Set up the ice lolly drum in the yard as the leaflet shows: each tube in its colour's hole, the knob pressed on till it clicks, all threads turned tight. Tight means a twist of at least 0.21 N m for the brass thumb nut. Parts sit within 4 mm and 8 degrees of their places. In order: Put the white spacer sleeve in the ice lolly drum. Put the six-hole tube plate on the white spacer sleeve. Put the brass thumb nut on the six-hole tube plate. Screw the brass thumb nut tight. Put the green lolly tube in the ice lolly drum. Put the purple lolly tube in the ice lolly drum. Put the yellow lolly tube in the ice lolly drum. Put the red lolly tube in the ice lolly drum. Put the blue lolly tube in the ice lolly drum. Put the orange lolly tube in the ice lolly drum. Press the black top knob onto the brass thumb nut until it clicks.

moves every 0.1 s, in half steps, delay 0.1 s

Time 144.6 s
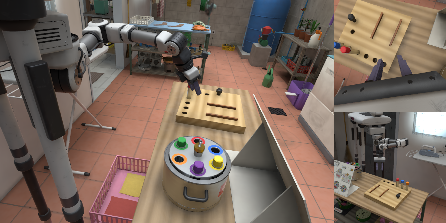C532 R539600456546587518540498408040e433551486

R493506611502478499500
R492504609500478500500
R493504611500478500500
R492506609500478500500
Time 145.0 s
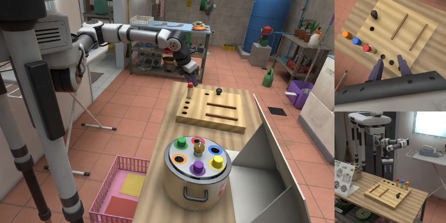C532 R538601479542587526554499416040e426553487

R493514604500478500500
R496520593502478499500
R502530564502484499500
R506536534502492499500
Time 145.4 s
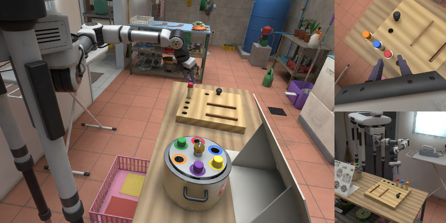C532 R538604499538587532567499425040e425555487

R503526512500496500500
hold
hold
hold
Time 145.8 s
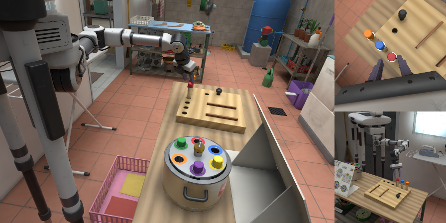C532 R538608502537587533568499427040e426557487

R511512503
R519524509
R519534507
R510532505
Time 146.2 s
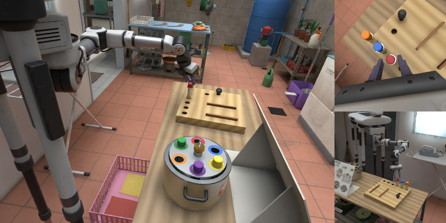C532 R541611503537587533568499427040e428559487

R504520501
hold
hold
R500500500500500500476
hold
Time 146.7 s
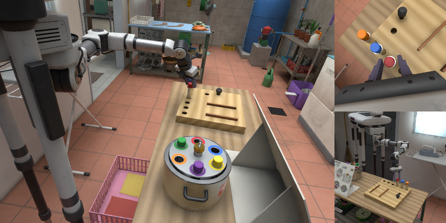C532 R542615503537587533568499427040e430561487

hold
hold
hold
hold
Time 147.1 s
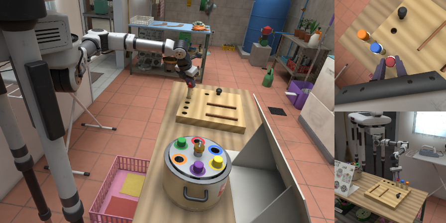C532 R542615503537587533568499427026e430561487

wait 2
R500474500
R499446498500502500500
R500418492500506500500
R500410479500512500500
R499424446500518500500
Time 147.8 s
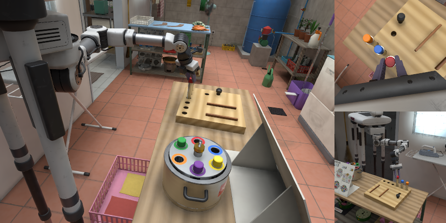C532 R541606503537587532567499426026e429556487

R497448411500522500500
R495468391500524500500
R496476387500524500500
R495480385500522500500
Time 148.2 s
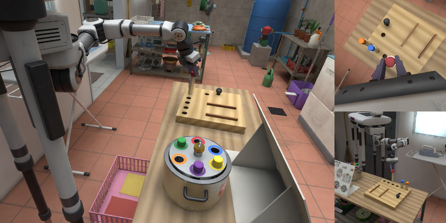C532 R541593487542587527556499417026e427550486

R496480382500522500500
R495480385500522500500
R495480385498522501500e524492497
R495482385498522501500
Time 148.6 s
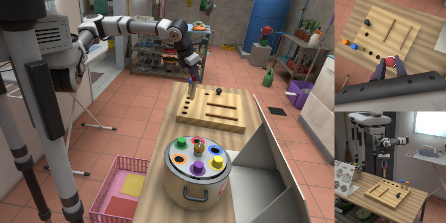C532 R539589463546587521542500409026e429546486

R495482385498522501500
R495480385500524500500
R495478385500524500500
R495478385500522500500
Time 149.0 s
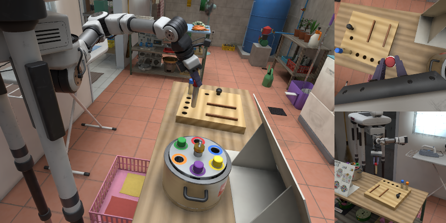C532 R537585439548587513527499404026e436543484

R495480385498522501500
R495480385500522500500
R493480385500522500500
R493480385500522500500
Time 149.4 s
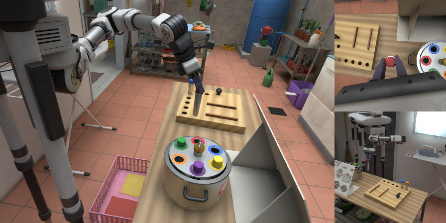C532 R536581415549587505511499401026e448538481

R493482385498524501500
R494486387498524501500
R495492397500522500500
R495512428500516500500e551500475
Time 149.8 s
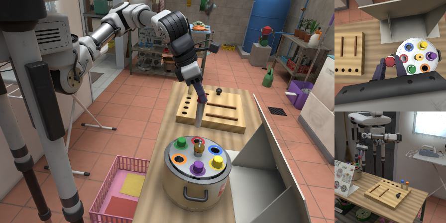C532 R534578392549587497495499400026e462532473

R497530463498510501500
R499528488
R501512498500502500500
hold
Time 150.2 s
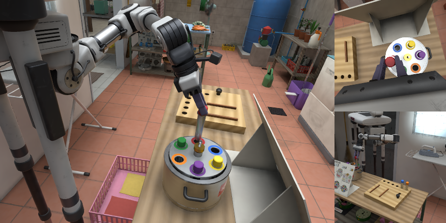C532 R533582382548587492486499401026e470533470

hold
R502510501
R504522499
R502538499
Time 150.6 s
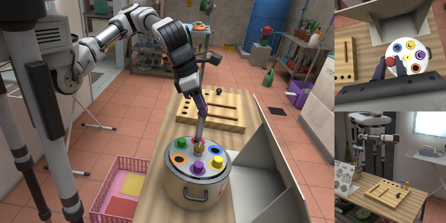C532 R533582382548587492486499401026e470534470

R500552500
R500566500
R500572500
R500568500
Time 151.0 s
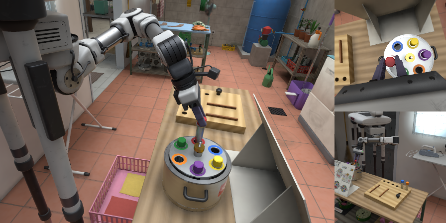C532 R534593382548587492486499401026e472537470

R500558500
R500544500
R500532500
R500516500
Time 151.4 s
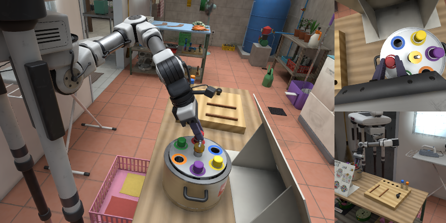C532 R534605381548587492486499401026e474543470

hold
hold
R500500500500500500514
hold
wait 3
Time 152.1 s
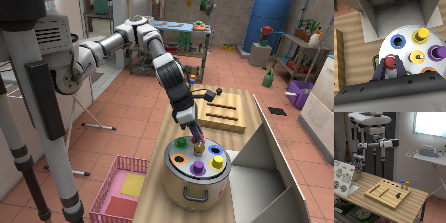C532 R534607381548587492486499401026e475544470

hold
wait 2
R496478501
R492456507500498500500
R493446531500490500500
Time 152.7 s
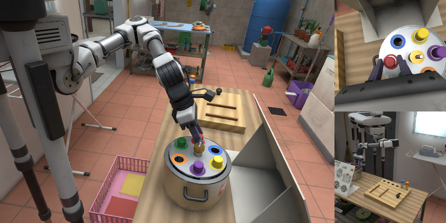C532 R533606381548587492486499401040e474543471

R498452557500482500500
R505472586500480500500
R505492603500480500500
R505504609499478498500
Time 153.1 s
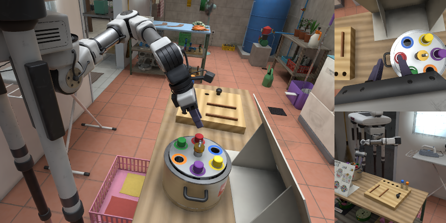C532 R533596392549587497496499400040e464539475

R506506611501478498500
R506506611502478499500
R504506612500478500500
R504506612500478500500
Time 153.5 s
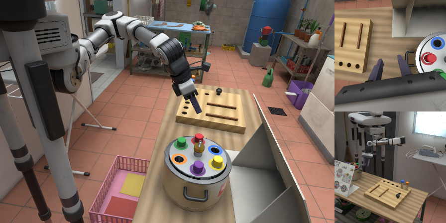C532 R535597415550587505511499401040e448542482

R503506610502480499500
R505504609502480499500
R506504611500478500500
R504506612500478500500
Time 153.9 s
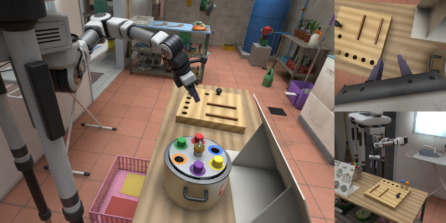C532 R536598437549586512526499403040e435545485

R503506610502478499500
R503504610502478499500
R503504610500478500500
R504506612500478500500
